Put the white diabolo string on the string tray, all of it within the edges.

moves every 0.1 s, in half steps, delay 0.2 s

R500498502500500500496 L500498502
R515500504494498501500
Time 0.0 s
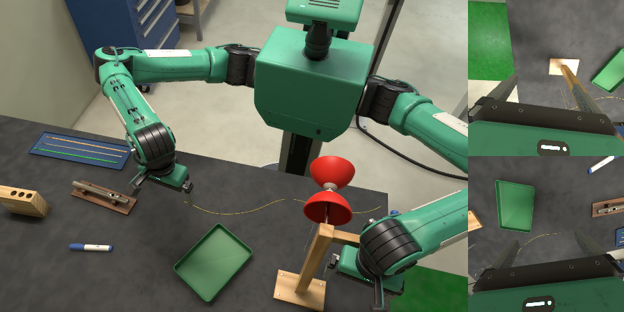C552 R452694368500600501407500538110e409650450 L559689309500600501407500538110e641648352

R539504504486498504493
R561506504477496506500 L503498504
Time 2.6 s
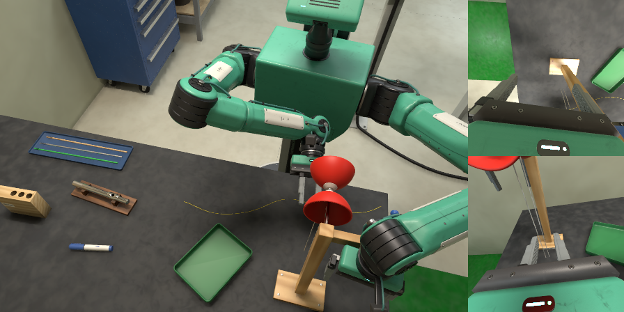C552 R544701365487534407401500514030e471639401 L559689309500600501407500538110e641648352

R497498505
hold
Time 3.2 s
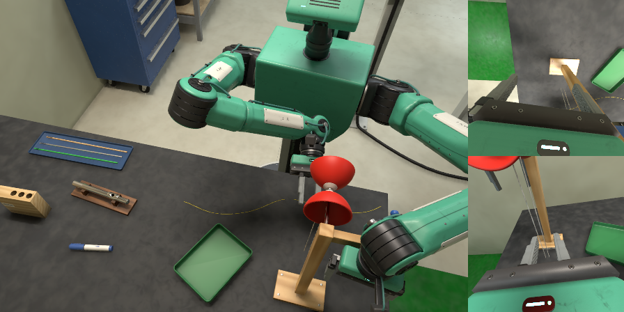C552 R544701365487534407401500514030e470639401 L559689309500600501407500538110e641648352

R498498460e488502502
R494498452e488502504
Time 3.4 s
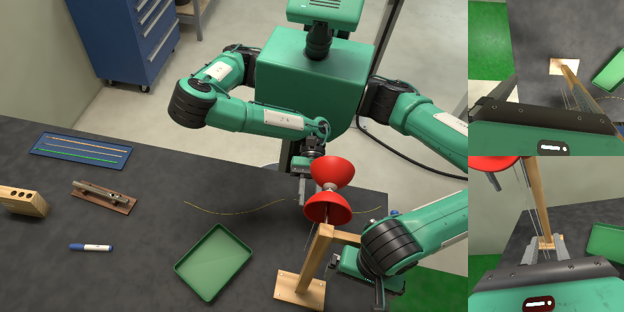C552 R544701362487534407401500514030e470640401 L559689309500600501407500538110e641648352

R494498452e486504502
R495498454e486508500
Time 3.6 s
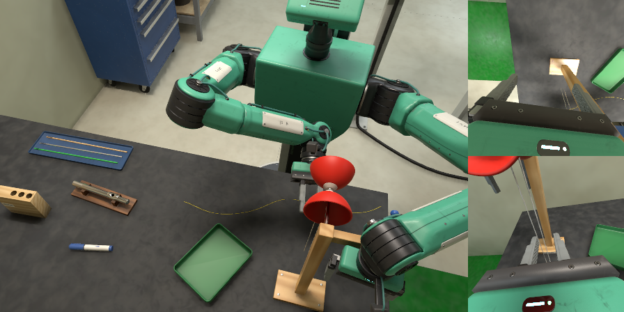C552 R543701356486534407401500514030e469639402 L559690309500600501407500538110e641648352

R494496462e488506500
R494498475e492504501
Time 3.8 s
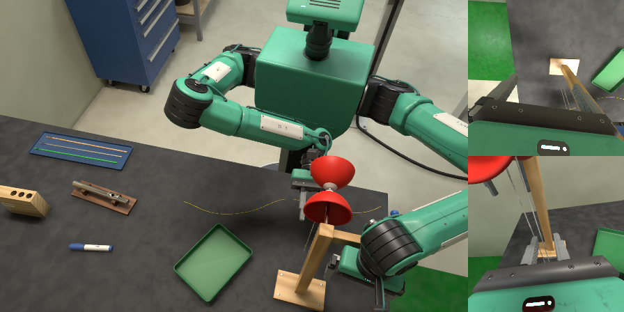C552 R543701350487534407401500514030e467640402 L559689309500600501407500538110e641648352

R496498488
hold
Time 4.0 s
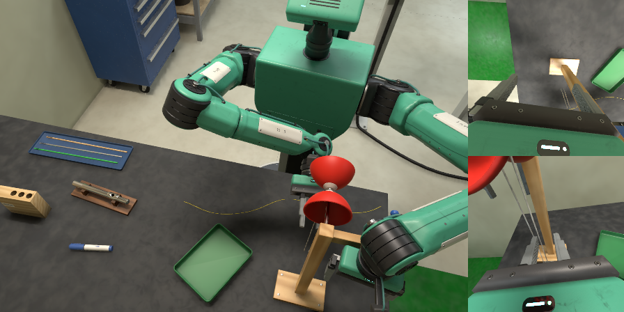C552 R542701347487534407401500514030e467640402 L559690309500600501407500538110e641648352

hold
R499498504500500500470
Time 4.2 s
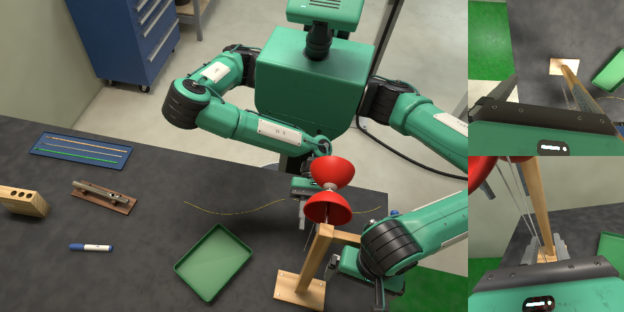C552 R542701347487534407401500514030e466640402 L559689309500600501407500538110e641648352

hold
hold
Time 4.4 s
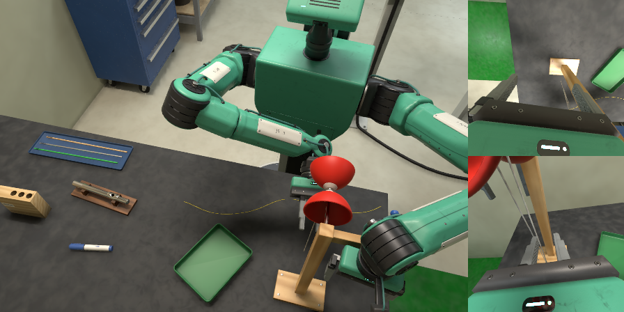C552 R542701347487534407401500514016e466640402 L559689309500600501407500538110e641648352

hold
hold
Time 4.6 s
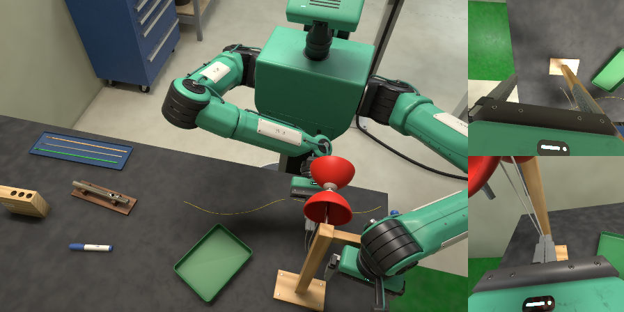C552 R542701347487534407401500514000e466640402 L559689309500600501407500538110e641648352

hold
hold
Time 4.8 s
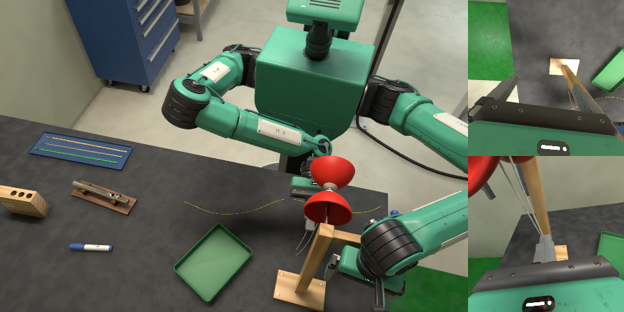C552 R542701347487534407401500514000e466640402 L559689309500600501407500538110e641648352

hold
hold
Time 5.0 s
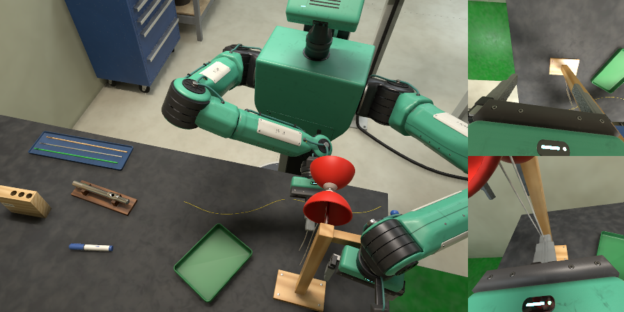C552 R542701347487534407401500514000e466640402 L559689309500600501407500538110e641648352

hold
hold
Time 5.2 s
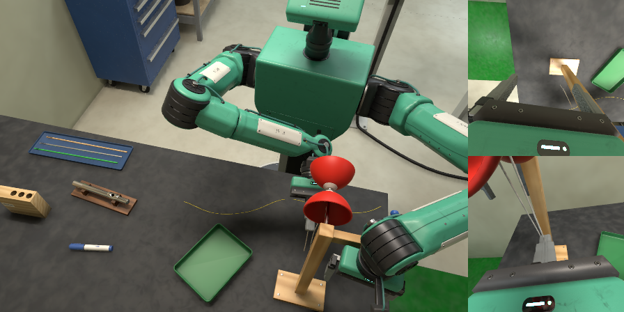C552 R542701347487534407401500514000e466640402 L559689309500600501407500538110e641648352

hold
hold
